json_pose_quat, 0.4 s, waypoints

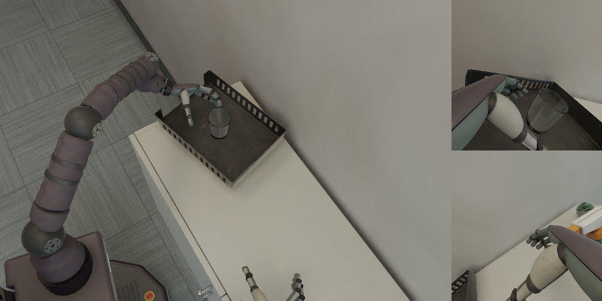R 629 -140 245, 38 77 -50, 87 -48 -7, 114, tips 15 -24 137, 21 109 141, 4 109 141, -13 110 136, -28 111 118. L 655 490 72, 33 -81 -48, -94 -34 -6, 114, tips 15 23 138, 21 -107 141, 4 -108 141, -13 -108 136, -28 -109 119. Camera 434 -241 1260, 18 42 -89, 94 -34 3
{"right": {"position": [0.629, -0.140, 0.245], "rotation": [0.280, -0.756, -0.425, -0.412], "gripper": 0.114, "thumb": [0.015, -0.024, 0.137], "index": [0.021, 0.109, 0.141], "middle": [0.004, 0.109, 0.141], "ring": [-0.013, 0.110, 0.136], "little": [-0.028, 0.111, 0.118]}, "left": {"position": [0.655, 0.490, 0.072], "rotation": [0.269, 0.696, -0.508, 0.431], "gripper": 0.114, "thumb": [0.015, 0.023, 0.138], "index": [0.021, -0.107, 0.141], "middle": [0.004, -0.108, 0.141], "ring": [-0.013, -0.108, 0.136], "little": [-0.028, -0.109, 0.119]}}

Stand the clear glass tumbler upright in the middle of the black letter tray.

{"left": {"position": [0.622, 0.533, 0.120], "rotation": [0.269, 0.695, -0.508, 0.431], "thumb": [0.015, 0.023, 0.137], "index": [0.021, -0.108, 0.141]}}
